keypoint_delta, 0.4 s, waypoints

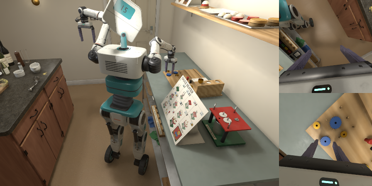R 313 788 1552, 0 100 -1, 77 0 -64, 65. L -495 451 1562, 0 100 0, -94 0 35, 128. Base. Camera 835, 0 56 83, 100 1 0

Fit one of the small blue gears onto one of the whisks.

R501510501499500500500500501 L500500500 B500500500
